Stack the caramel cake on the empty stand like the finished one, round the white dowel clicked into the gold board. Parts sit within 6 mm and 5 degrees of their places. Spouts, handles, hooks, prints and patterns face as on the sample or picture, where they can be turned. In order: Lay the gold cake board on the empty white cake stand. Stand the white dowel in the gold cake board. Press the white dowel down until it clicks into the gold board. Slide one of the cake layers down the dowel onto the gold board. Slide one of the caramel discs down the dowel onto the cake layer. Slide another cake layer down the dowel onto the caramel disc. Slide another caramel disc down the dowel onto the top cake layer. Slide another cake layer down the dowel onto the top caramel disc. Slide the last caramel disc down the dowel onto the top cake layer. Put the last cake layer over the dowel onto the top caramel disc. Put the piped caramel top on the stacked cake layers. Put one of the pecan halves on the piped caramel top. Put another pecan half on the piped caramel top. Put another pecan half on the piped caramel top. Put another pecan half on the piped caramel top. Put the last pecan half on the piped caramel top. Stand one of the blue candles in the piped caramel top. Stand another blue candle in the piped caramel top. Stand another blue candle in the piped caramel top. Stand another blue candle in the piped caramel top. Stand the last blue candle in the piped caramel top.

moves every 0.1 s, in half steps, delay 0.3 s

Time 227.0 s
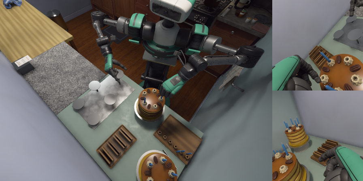C561 R479655362570565471464497407060t515495624i515598625m506544574r490540566l478539560e430641479 L541650327498600498585503553008t515470624i515436626m507457574r490459566l478461559e643617364

L536562411497488503500
L537562410497488503500e499522493
L537562407496488501500
L536560408496488501500
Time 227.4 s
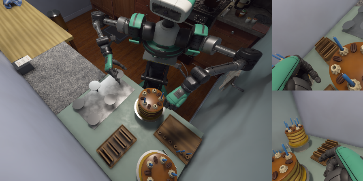C561 R479655361570565471464497407060t515495624i515598625m506544574r490540566l478539560e430641479 L547660311497600498580503560008t515470624i515436626m507457574r490459566l479461560e644623363

L536562408497488503500
L537562407497486503500
L537562407497486503500
L536562408496484501500
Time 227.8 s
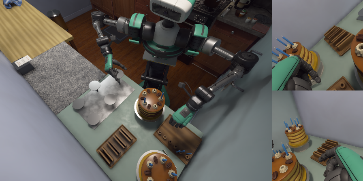C561 R479655362570565471464497407060t515495624i515598625m506544574r490540566l478539560e430641479 L555673292497600496574505567008t515470624i515436626m507457574r490459566l479461560e642628360

L534562410496484501500e460528477
L530554419497482500500e456522478
L522544435499482499500e456518481
L510524461499488499500
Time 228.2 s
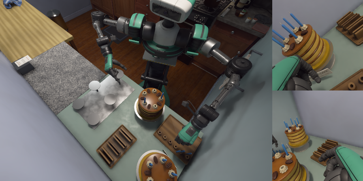C561 R479655361570565471464497407060t515495624i515598625m506544574r490540566l478539560e430641479 L563686272496600494567507574008t515470624i515436626m507457574r490459566l479461560e635635356

L502510485
hold
hold
hold
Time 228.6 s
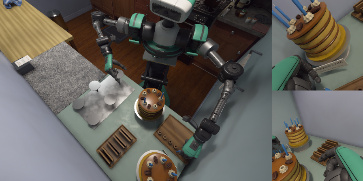C561 R479655361570565471464497407060t515495624i515598625m506544574r490540566l478539560e430641479 L567694261497600494559507580008t515470624i515436626m507457574r490459566l479461560e629638353

hold
L500504500
L500512500
L500522500501498499500
